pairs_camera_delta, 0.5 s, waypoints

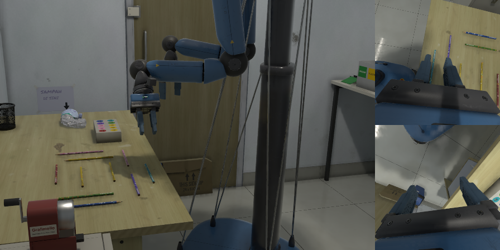R -77 -136 1965, -2 96 29, -60 22 -77, 94. L -128 16 1426, 15 91 -38, -97 6 -25, 30. Base. Camera 576, 1 -96 -28

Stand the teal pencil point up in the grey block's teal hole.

R: position x=-1 y=+47 z=+14 | L: position x=-1 y=+47 z=+14 | base forward=+0 left=+0 turn_left=+0.0
